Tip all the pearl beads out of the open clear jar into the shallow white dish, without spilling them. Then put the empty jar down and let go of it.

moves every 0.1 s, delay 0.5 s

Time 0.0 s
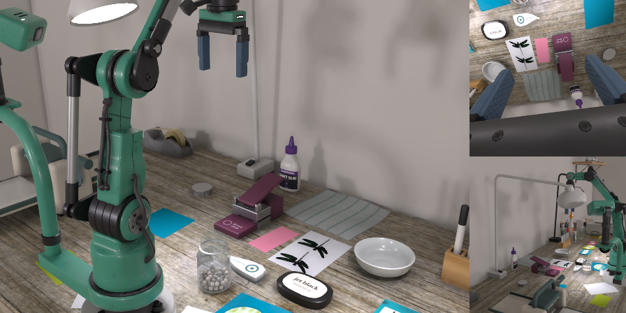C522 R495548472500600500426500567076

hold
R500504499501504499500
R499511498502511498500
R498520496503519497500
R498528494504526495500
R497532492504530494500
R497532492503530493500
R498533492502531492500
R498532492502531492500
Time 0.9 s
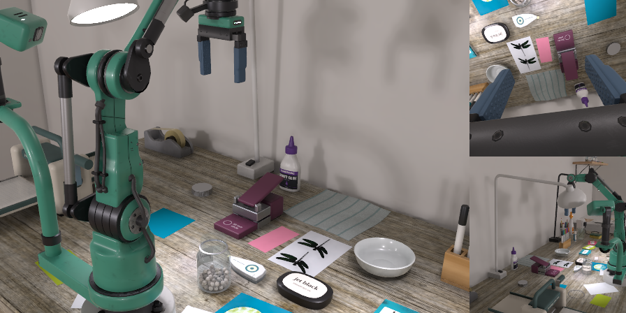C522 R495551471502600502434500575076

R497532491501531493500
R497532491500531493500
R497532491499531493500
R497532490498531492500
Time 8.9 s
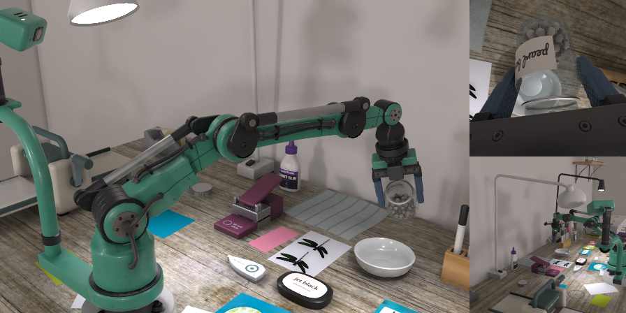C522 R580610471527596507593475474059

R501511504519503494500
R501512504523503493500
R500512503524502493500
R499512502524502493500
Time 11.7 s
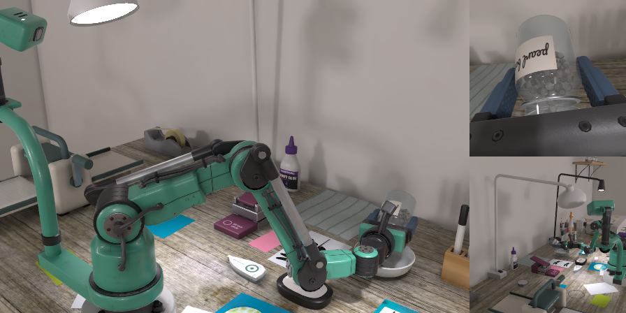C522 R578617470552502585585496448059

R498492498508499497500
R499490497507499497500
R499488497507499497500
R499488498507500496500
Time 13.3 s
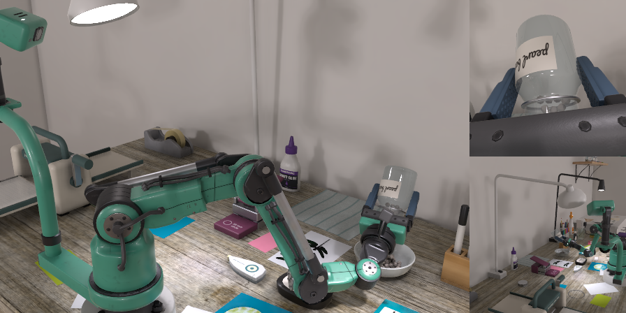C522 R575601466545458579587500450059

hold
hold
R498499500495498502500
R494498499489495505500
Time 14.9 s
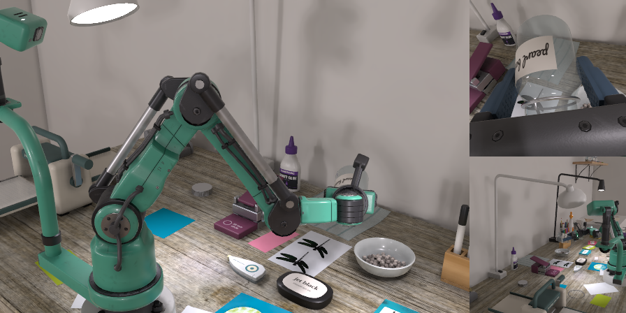C522 R550601462521536591597500477059

R460505487469489500500
R461505487468489498500
R463506487469488497500
R466506487470489496500
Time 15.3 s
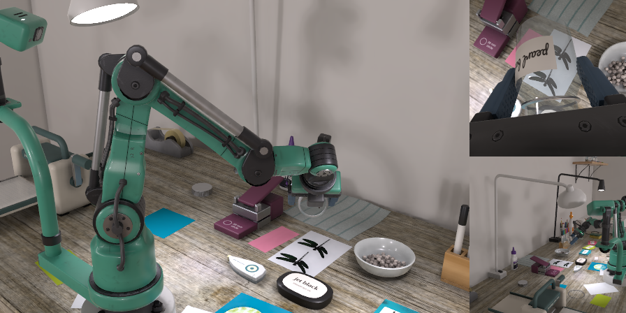C522 R532603457504575566600499494059

R466507488469489494500
R469507488469489492500
R473509489470489491500
R476513490471489491500
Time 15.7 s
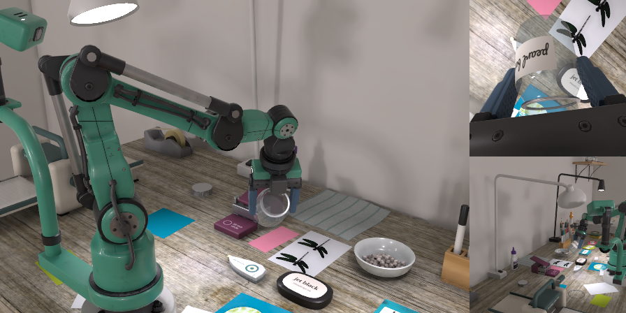C522 R515605452497597526599500511059

R479521492474490491500
R484527494480492493500
R490528497489496496500
R495526499
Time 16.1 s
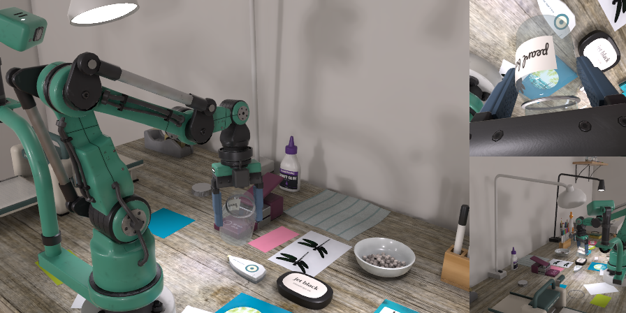C522 R501608447506598480596499527059

R498522499500500500500
R500516500
R500512500
R500509500
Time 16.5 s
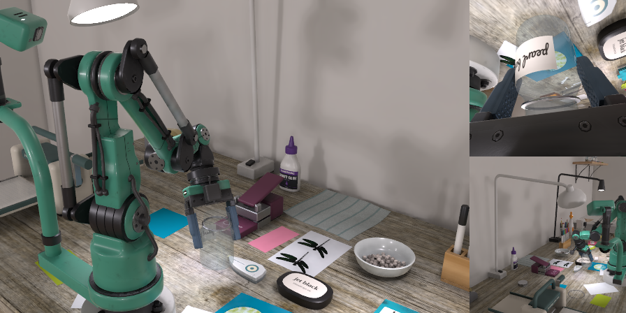C522 R492617444522584450591500540059

hold
hold
hold
R500502500500500500517
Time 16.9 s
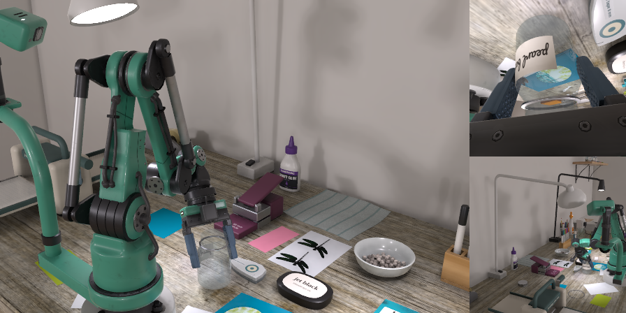C522 R492626443523583449591500540059

hold
hold
hold
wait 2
R499495503
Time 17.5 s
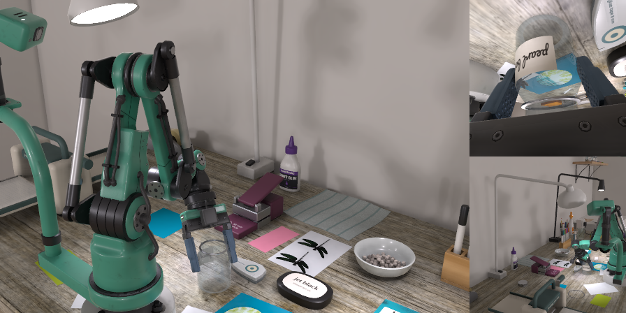C522 R492627443523583449591500540059

R497489508501500501500
R493479514503500501500
R491469520504500502500
R491463521504499502500
R491459520504500502500
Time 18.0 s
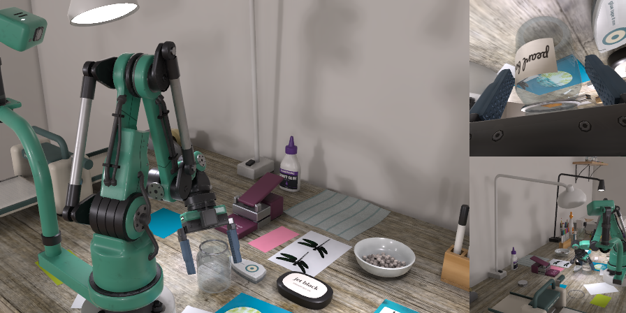C522 R492628443523583449591500540076

R492463515504500502500
R495471510503500501500
R497482506502500501500
R499492503
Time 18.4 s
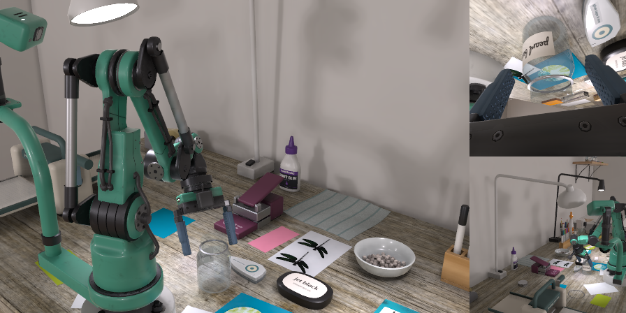C522 R489619449521585452591500540076

hold
hold
hold
hold
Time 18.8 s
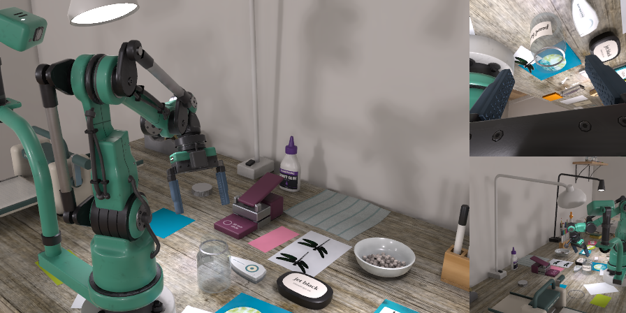C522 R486604456519588457591500541076

hold
hold
hold
hold
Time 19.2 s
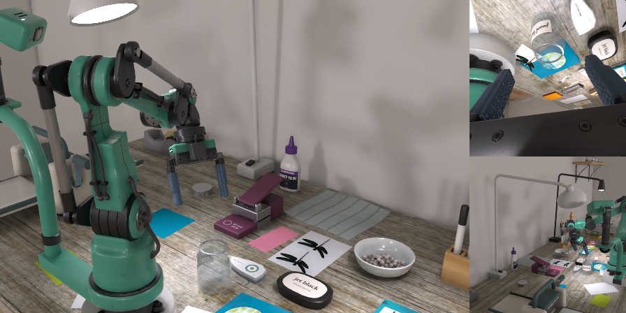C522 R486602457519588457591500541076

hold
hold
hold
hold
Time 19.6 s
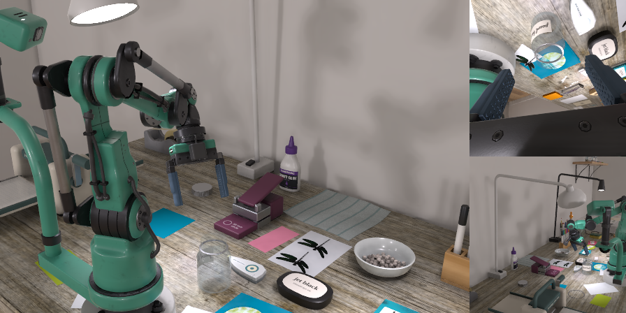C522 R486602457519588457591500541076

hold
hold
hold
hold
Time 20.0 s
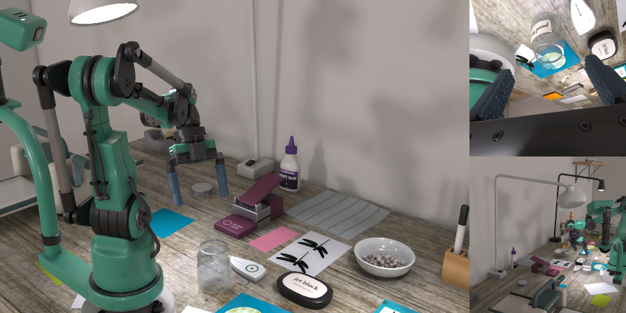C522 R486602457519588457591500541076

done
